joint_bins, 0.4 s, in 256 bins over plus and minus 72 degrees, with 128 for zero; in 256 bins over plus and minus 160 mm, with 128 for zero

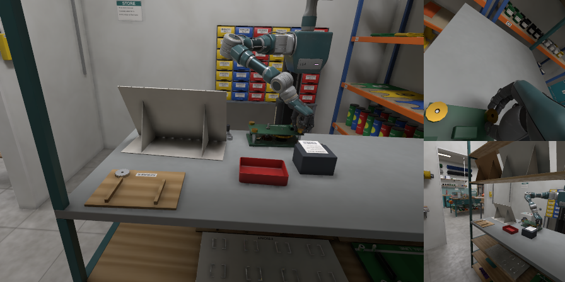R joints 91 57 -114 101 -75 33 149, 522 -155 83, 0 0 -100, 46 89 0, 18, tips 14 29 124, 23 62 125, 6 62 124, -10 40 63, -21 39 57. Torso joints 764. Base. Camera 1528 -600 455, -92 5 -39, 5 100 2

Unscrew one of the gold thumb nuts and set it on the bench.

116 119 146 105 160 166 55 7 127 122 132 128 130 129 128 131 130 128 128 124 129 129 126 128 128 128 128
